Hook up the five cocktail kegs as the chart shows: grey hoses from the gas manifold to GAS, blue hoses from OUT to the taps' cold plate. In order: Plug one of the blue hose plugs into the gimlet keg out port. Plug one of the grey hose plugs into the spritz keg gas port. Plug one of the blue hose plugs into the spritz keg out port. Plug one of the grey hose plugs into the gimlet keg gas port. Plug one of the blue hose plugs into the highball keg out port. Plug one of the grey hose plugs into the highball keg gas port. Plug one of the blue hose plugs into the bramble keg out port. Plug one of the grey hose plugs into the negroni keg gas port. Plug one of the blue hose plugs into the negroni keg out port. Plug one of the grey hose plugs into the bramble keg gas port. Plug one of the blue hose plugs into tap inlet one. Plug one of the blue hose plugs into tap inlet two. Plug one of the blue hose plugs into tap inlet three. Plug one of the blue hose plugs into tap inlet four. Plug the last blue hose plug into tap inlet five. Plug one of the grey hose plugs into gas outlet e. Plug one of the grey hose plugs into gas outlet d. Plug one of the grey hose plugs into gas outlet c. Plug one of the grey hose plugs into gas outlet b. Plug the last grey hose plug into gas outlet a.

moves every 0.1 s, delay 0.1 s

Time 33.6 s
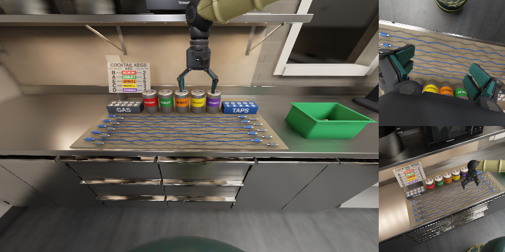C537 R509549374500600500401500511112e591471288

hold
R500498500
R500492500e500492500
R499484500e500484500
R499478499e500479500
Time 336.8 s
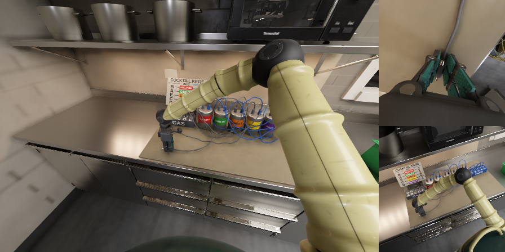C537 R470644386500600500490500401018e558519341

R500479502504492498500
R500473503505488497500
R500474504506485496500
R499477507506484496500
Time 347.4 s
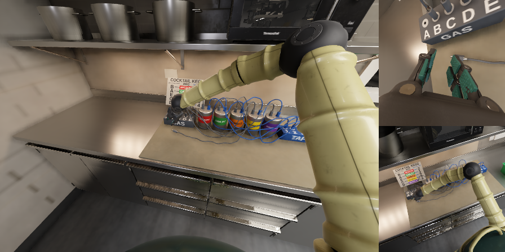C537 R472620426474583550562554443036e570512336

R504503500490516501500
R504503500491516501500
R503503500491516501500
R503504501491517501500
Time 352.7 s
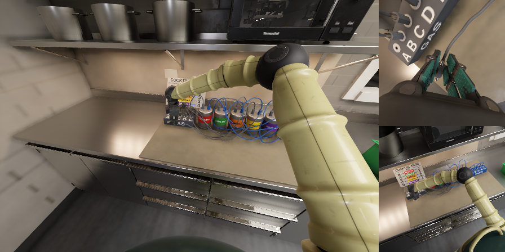C537 R474623430492595530526531409018e563520341

R495493502509483497500
R495494501509483497500
R495494501509484497500
R495494501509484497500
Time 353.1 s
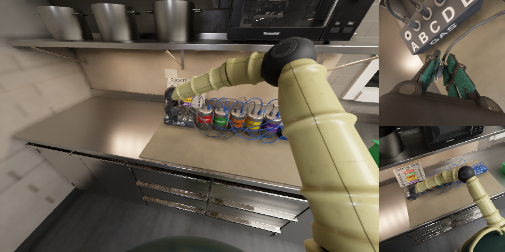C537 R472620430488591540549541423018e564517339

R495495502510484497500e500491495
R495495502510484496500e499491495
R495495501510485496500
R494496501510485496500
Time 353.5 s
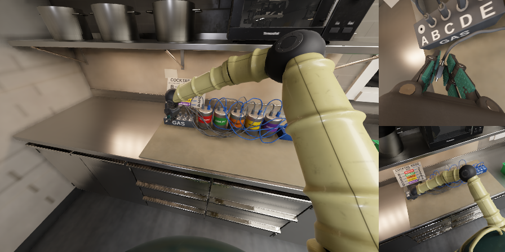C537 R469618431482585550567547443018e565514338

R495496502510485495500
R495496502511485495500
R494496501511485495500
R494496501512486495500
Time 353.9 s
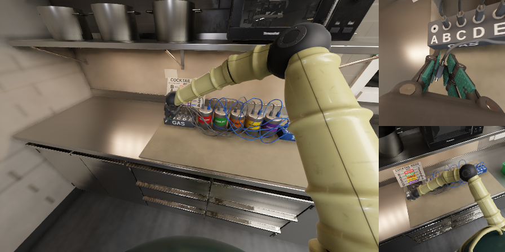C537 R467616432476578558581549468018e564511336

R494496502512486495500
R494496502512487495500
R494496502513488494500
R494496502514488494500
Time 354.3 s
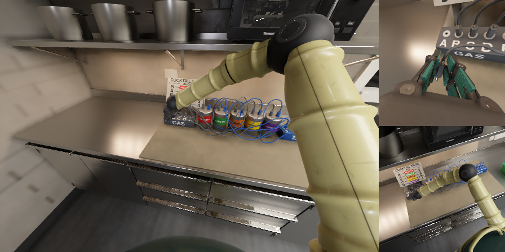C537 R465615433470569566589546493018e561508334

R493495503515489495500
R493496503515490495500
R493496504516492494500
R491495504517495494500
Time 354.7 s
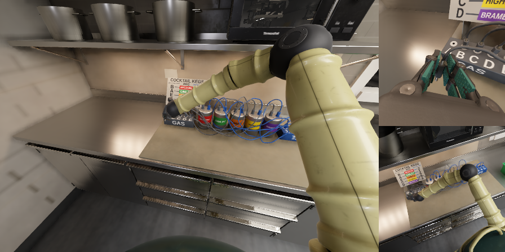C537 R461613434465556575592537516018e566514338

R491495504518498494500
R492496505519500495500e495518510
R492497507518503495500e485515509
R493498508517507495500
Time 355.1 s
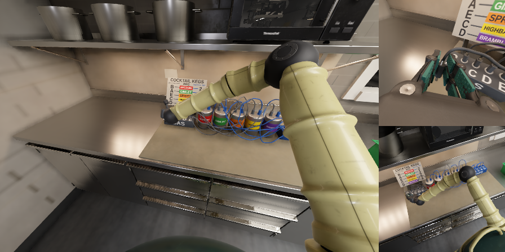C537 R458611437468537587594524524018e564521342

R494498510516510494500
R495499511515512494500
R497500513513514494500
R498500516512515494500
